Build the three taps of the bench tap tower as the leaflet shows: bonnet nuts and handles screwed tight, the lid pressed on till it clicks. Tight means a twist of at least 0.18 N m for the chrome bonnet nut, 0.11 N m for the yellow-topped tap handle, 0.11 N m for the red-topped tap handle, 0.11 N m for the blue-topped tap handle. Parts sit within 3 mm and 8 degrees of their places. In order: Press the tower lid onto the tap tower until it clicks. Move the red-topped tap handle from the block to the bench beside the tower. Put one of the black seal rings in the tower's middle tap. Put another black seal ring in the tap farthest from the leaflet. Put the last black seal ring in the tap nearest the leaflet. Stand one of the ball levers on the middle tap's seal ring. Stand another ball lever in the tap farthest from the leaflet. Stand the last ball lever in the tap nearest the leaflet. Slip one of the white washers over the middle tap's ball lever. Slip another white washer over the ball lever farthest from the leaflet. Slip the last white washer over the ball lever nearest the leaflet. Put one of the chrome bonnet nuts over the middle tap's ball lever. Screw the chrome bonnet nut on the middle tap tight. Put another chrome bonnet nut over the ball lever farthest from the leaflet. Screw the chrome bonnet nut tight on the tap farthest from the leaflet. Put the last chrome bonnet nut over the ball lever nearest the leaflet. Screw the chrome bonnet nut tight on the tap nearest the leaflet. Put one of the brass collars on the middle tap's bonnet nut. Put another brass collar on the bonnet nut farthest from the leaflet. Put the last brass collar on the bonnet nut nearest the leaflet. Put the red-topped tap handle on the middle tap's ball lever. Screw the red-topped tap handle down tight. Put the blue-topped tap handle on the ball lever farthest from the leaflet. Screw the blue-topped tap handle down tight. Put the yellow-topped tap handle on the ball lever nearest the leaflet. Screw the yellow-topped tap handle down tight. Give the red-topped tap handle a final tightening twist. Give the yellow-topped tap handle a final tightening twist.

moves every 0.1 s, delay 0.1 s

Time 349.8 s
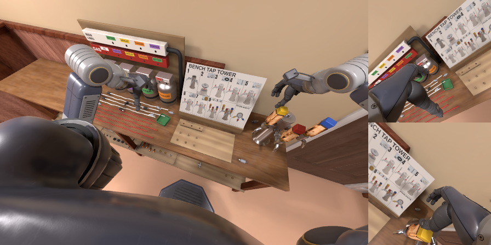C558 R602594339500600500521500598046t520517624i524578626m506578625r490540566l479539560e628545240 L462592340500600500466500406096t515512623i521394624m504394625r487393622l472396602e404597295

R517499488
R511500483t495499500e503500482
R505500480e502497482
R497500480t497494501
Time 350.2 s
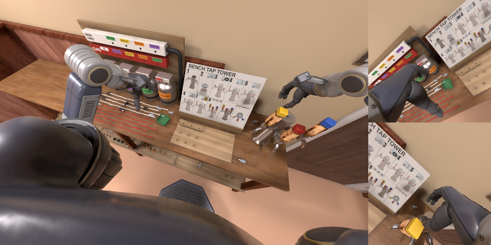C558 R606594334500600500521500598042t515521624i524578626m506578625r490540566l479539560e628545233 L461592340500600500466500406096t515512623i521394624m504394625r487393622l472396602e403598295

R492500482t498494501
R496500485t500493501
R502500487t501494500
R497501490500498500500t502496500
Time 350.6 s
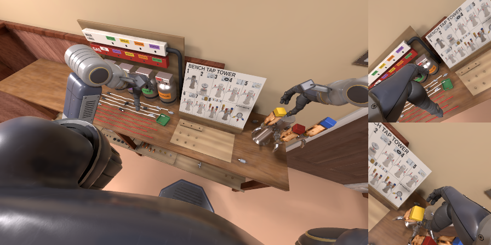C558 R606595327500600500521500598049t513514625i524578626m506578625r490540566l479539560e629545227 L461592340500600500466500406096t515512623i521394624m504394625r487393622l472396602e403598295

R488502493500496500500t502500500
R486502497500495500500t502502500
R487502500500496500500
R492501500500498500500
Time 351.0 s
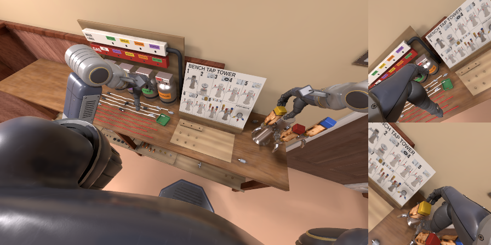C558 R600596326500600500515500599049t515514624i524578626m506578625r490540566l479539560e629546227 L461592340500600500466500406096t515512623i521394624m504394625r487393622l472396602e403598296

R497500499500499500500
hold
R500499499
hold
hold
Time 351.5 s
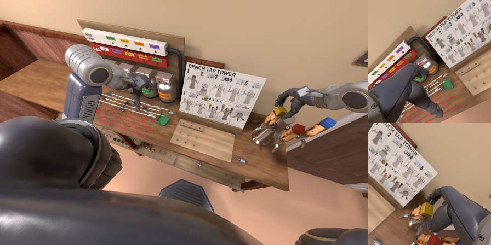C558 R600596326500600500514500599048t515515624i524578626m506578625r490540566l479539560e629547228 L461592340500600500466500406096t515512623i521394624m504394625r487393622l472396602e403598296

hold
R500499500
hold
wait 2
R499500499500493500500t500505500i500495500m500495500e500500499
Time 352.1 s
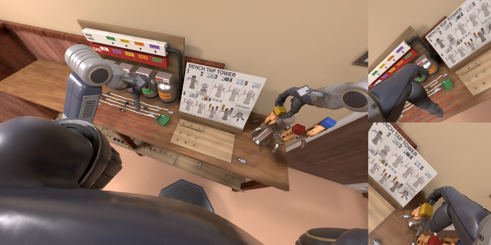C558 R600596326500600500514500599048t515515624i524578626m506578625r490540566l479539560e629547228 L461592340500600500466500406096t515512623i521394624m504394625r487393622l472396602e403598295

R499501499500487500500
R500501499500491500500t500505500i500495500m500495500
Rt500504500i500494500m500495500
Rt500504500i500494500m500495500
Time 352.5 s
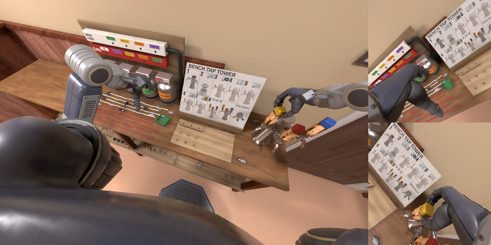C558 R600596327500600500501500600037t515520624i524572626m506572625r490540566l479539560e629548227 L461592340500600500466500406096t515512623i521394624m504394625r487393622l472396602e403598295

Rt500504500i500494500m500495500
Rt500504500i500494500m500495500
Rt500499500i500494500m500495500
Rt500506499i499496499m500497499
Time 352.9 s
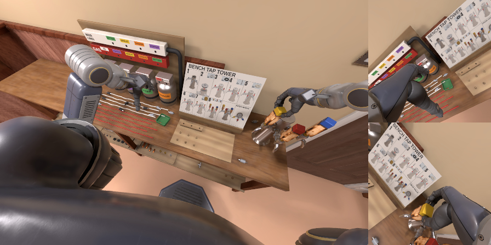C558 R600596327500600500502500600029t515522625i524566626m506566626r490540566l479539560e629548227 L461592340500600500466500406096t515512623i521394624m504394625r487393622l472396602e403598295

R500500498500502500500t501521495i498492497m500493497r500500497l500501498
R500500498500515500500t503534488i498487495m500488494l501500497
R499500499500529500500t504536486i498484494m499485493r500500497l501500497
R498500499500538500500t504535487i498482494m499483493r500500497l501500497e497488524
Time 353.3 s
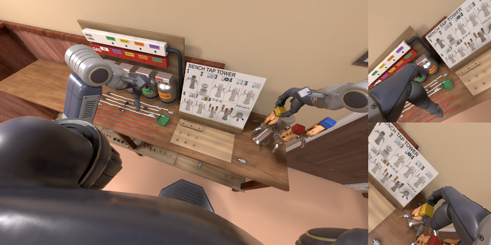C558 R600597326500600500524500597026t515525624i524566625m506567625r490540564l479539557e628545229 L461592340500600500466500406096t515512623i521394624m504394625r487393622l472396602e403598296

R498499499500543500500i497481494r500500497e496495534
R499499500500546500500r500500497l500500498
R499500500500548500500r500500497l500500498e487492550
R499500499500548500500e483488549
